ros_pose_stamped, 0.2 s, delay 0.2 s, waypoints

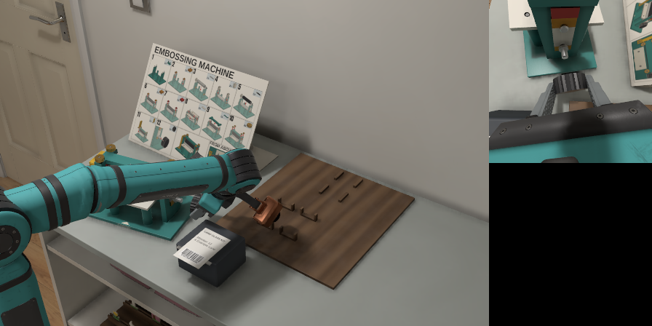R 542 -176 68, 28 57 -77, 96 -13 26, 54. Base. Camera -660 -690 1117, 77 26 -58, 29 -96 -3
pose: {position: {x: 0.5423, y: -0.1762, z: 0.0683}, orientation: {x: -0.681, y: -0.651, z: -0.316, w: 0.113}}
gripper: {position: 0.0541}
base: {forward: 0.0000, left: 0.0000, turn_left: 0.000}

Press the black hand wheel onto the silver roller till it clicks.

pose: {position: {x: 0.5467, y: -0.1443, z: 0.0696}, orientation: {x: -0.680, y: -0.655, z: -0.312, w: 0.110}}
gripper: {position: 0.0442}
base: {forward: 0.0006, left: 0.0002, turn_left: 0.000}
